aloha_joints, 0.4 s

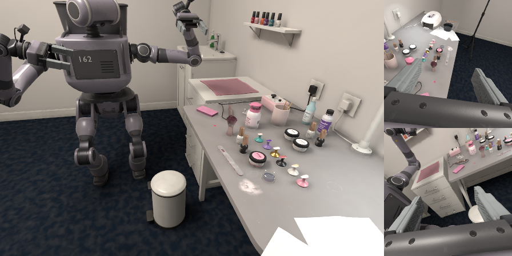R joints 59 24 -20 104 -72 83 -9, 410 -57 1025, -9 96 -27, 96 1 -28, 94. L joints 29 81 39 122 -103 97 28, 358 465 1127, 92 13 -37, 13 -99 0, 94. Torso joints 195. Camera 1355 181 1229, -83 24 -50, 26 97 4
[0.502, 1.405, 0.684, 2.133, -1.798, 1.685, 0.491, 1.00, 1.035, 0.417, -0.353, 1.808, -1.252, 1.447, -0.163, 1.00, 0.195]

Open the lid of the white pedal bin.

[0.503, 1.422, 0.679, 2.123, -1.789, 1.675, 0.495, 1.00, 1.045, 0.415, -0.353, 1.803, -1.251, 1.450, -0.157, 1.00, 0.184]
